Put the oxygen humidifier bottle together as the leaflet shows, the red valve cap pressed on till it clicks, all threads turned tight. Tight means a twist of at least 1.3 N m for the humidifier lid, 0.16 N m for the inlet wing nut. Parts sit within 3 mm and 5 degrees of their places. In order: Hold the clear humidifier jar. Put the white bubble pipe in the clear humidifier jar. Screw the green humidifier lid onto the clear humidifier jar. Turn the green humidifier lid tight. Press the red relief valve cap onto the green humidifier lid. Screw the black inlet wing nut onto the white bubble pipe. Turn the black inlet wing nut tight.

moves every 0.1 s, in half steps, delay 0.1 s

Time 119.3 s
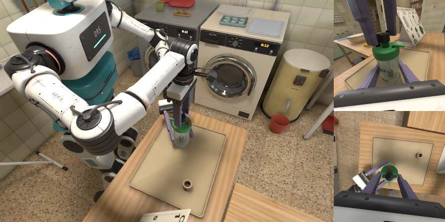C546 R505636371500600500465500406060e458580314 L506661366522534409403500477066e479623500

R500500500502394501500
R501500498502394501500
R501500498501394498500
R500500500501394498500
R500500500500394500500e502490501
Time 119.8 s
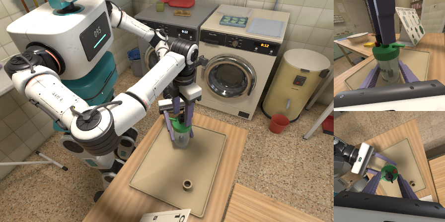C546 R505636370500600500569500428060e458580313 L506661366522534409403500477066e479623500

R500500500500394500500
R500498500500398500500
R499500502500418500500
R500500500500442500500
R500500500500468500500
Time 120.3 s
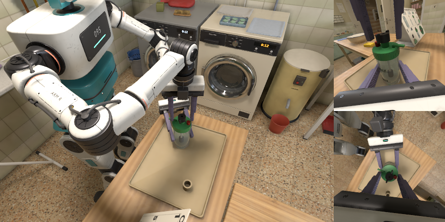C546 R505636371500600500600500503060e458579313 L506661366522534409403500477066e479623500

hold
hold
R500500500500500500460
R500500500500500500460
R500500500500500500460
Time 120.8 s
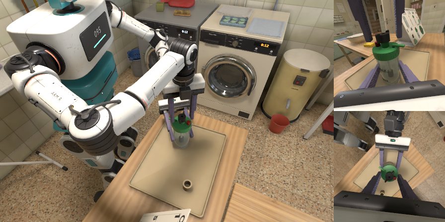C546 R505636371500600500598500518060e458579313 L506661366522534409403500477066e479623500

R500500500500500500460
R500500500500500500471
hold
R500500500500506500500
R500500500500528500500
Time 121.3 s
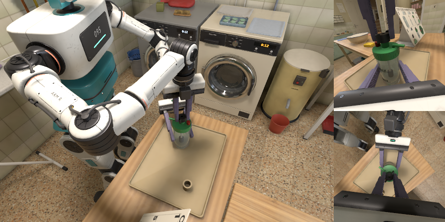C546 R505636371500600500599500516028e458579313 L506661366522534409403500477066e479623500

R500500500500554500500
R500500500500580500500
R500502500500598500500
R500502500500604500500
R500502500500606500500
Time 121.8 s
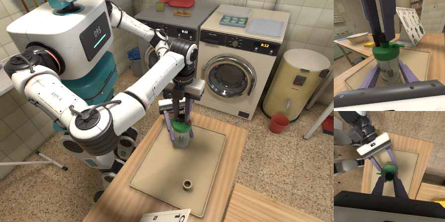C546 R505636371500600500587500451028e458579313 L506661366521534409403500477066e479623500

R500502500500606500500
R500502500500606500500
R500502500500606500500
R500502500500606500500
R500502500500606500500e502492501
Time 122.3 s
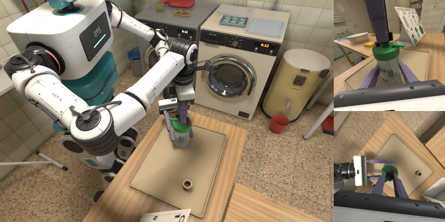C546 R505636371500600500494500400028e458580313 L506661366521534409403500477066e479623500

R500502500500608500500
R500502500500608500500
R500502500500606500500
R500502500500606500500
R500502500500606500500
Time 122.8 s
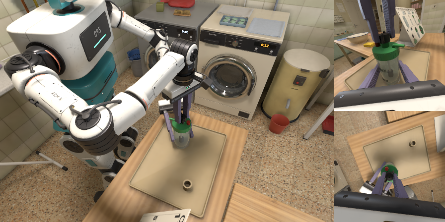C546 R505636371500600500417500445028e458579313 L506661366522534409403500477066e479623500

R500502500500606500500
R500502500500602500500
R500502500500584500500
R500502500500560500532
R500502500500532500500
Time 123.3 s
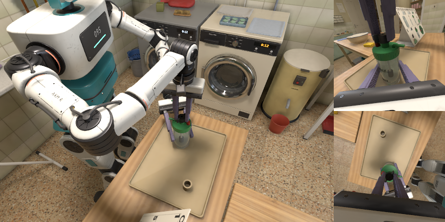C546 R505636371500600500406500535028e458580313 L506661366522534409403500477066e479623500

hold
hold
hold
hold
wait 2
R500500500500472500500
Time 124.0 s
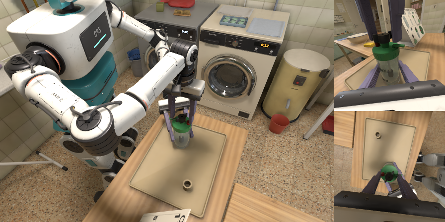C546 R505636371500600500408500539060e458580313 L506661366522534409403500477066e479623500

R500500500500442500500
R500500500500418500500
R500500500500402500500
R500500500500394500500
R500500500500392500500
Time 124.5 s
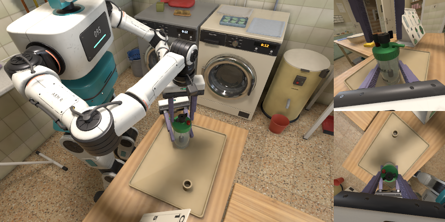C546 R505636371500600500404500471060e458580313 L506661366522534409403500477066e479623500

R500500500500392500500
R500500500500394500500
R500500500500394500500
R500500500500392500500
R500500500500392500500
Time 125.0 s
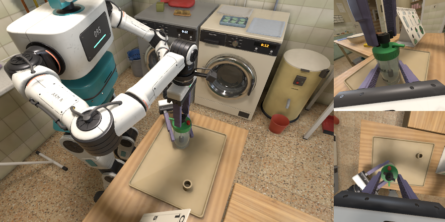C546 R505636371500600500466500406060e458580313 L506661366522534409403500477066e479623500

R500500500502394501500e500494500
R500500500502394501500
R501500498500392500500
R500500500500392500500
R500500500500394500500
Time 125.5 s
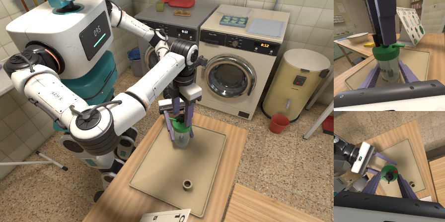C546 R505636370500600500563500423060e458580313 L506661366522534409403500477066e479623500

R500500500500394500500
R500500500500392500500
R500500500500392500500
R500500500502392501500
R500500500502394501500
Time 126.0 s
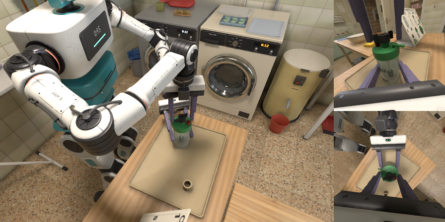C546 R505636371500600500599500515060e458580313 L506661366522534409403500477066e479623500

R500500500500394500500
R500500500500392500500
R500500500500392500500
R500500500500394500500
R500500500500394500500
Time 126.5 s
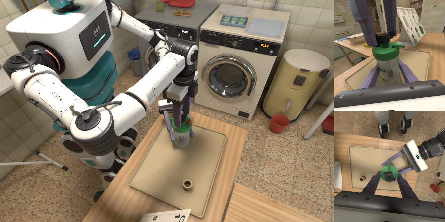C546 R505636371500600500528500596060e458580313 L506661366522534409403500477066e479623500

R500500500500392500500
R500500500500396500500
R500500500500416500500
R500500500500440500500
R500500500500468500500
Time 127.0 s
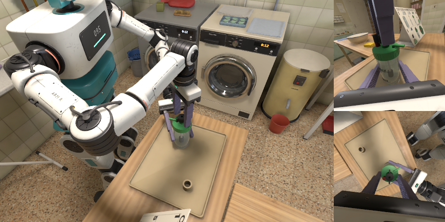C546 R505636371500600500442500581060e458580313 L506661366522534409403500477066e479623500

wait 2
R500500500500500500460
R500500500500500500460
R500500500500500500460
hold
R500500500500500500460
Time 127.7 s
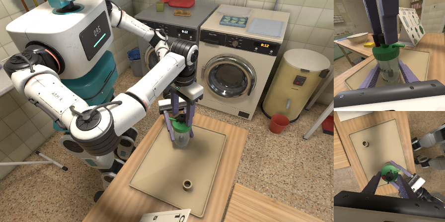C546 R505636371500600500434500575045e458580313 L506661366522534409403500477066e479623500

R499500502500500500465
hold
R500500500
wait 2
R500500500500528500500
R500500500500558500500
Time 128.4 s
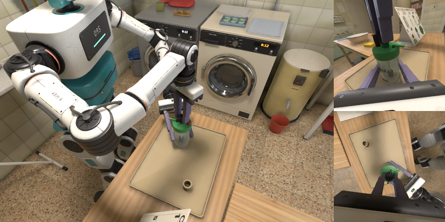C546 R505636371500600500434500575028e458580313 L506661366522534409403500477066e479623500

R500500500500580500500e498494499 Le502500501
R500500500500596500500
R500500500500604500500
R500500500500604500500
R500500500500604500500
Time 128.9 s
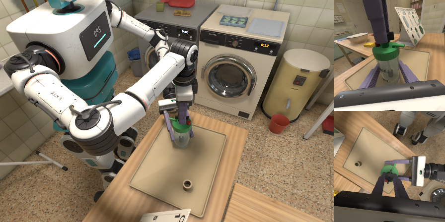C546 R505636371500600500507500600028e458579313 L506661366521534409403500477066e479622500

R500500500500606500500
R500500500500606500500
R500500500500604500500
R500500500500604500500
R500500500500606500500
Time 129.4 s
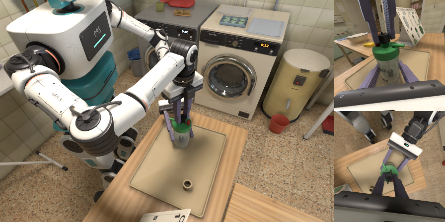C546 R505636371500600500592500538028e458580313 L506661366521534409403500477066e479622500

R500500500500606500500e502494501
R500500500500604500500
R500500500500604500500
R500500500500606500500
R500500500500606500500
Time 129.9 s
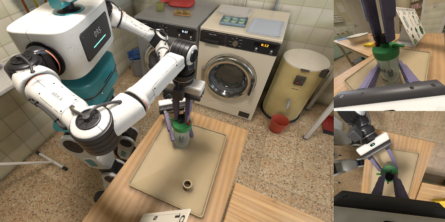C546 R505636371500600500581500442028e458580313 L506661366521534409403500477066e480623500

R500500500500604500500
R500500500500604500500
R500500500500606500500
R500500500500606500500
R500500500500604500500
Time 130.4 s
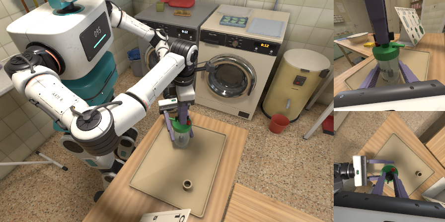C546 R505637371500600500504500400028e458580313 L506661366521534409403500477066e480623500

R500500500500604500500
R500500500500606500500e500496500
R500500500500606500500
R500500500500604500500
R500500500500604500500
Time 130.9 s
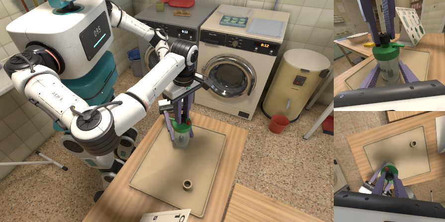C546 R505637371500600500417500444028e458580313 L506661366522534409403500477066e479622500

R500498500500602500500
R500498500500588500500
R500500500500568500500
R500500500500546500500
R500500500500528500500
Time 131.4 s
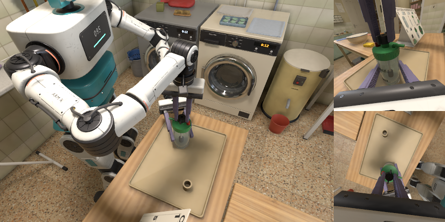C546 R505637371500600500403500525028e458581313 L506661366521534408402500478066e480622500

R500498500500516500500
hold
hold
hold
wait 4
R502498501500502500536 L500500500500498500538
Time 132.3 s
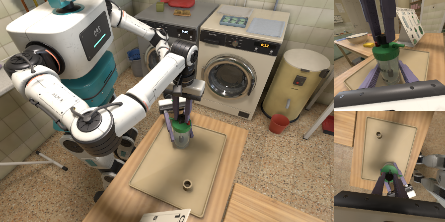C546 R505637371500600500407500537028e458581313 L506661366521534408402500478066e480622500

hold
hold
hold
hold
hold
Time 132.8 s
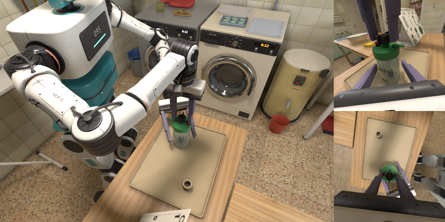C546 R506636371500600500407500537060e458581314 L506661366521534408403500478100e480622500

hold
hold
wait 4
R498502499
hold
hold
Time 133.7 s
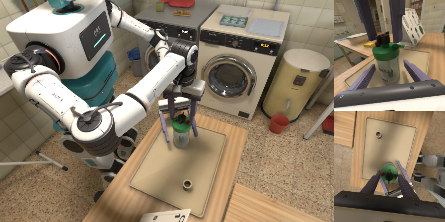C546 R505637371500600500407500538064e458581313 L506661366521534408403500477104e479622500

hold
Re500478497
Re497454495 Le502502501
Re494444495 L502500501
Re494438501
Re495436506
